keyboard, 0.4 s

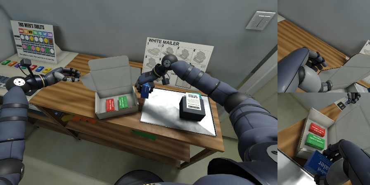R 35 516 443, 0 100 0, -100 0 9, 40, tips 15 17 124, 21 72 125, 4 71 125, -12 71 122, -28 70 109. L -324 420 462, 89 42 19, 25 -9 -96, 36, tips 15 -21 124, 21 -72 125, 4 -72 125, -12 -73 121, -28 -75 109. Base. Head -14 50. Camera 635, 0 77 64, 100 0 0

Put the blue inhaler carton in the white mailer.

R> a91 s17 q8 x15
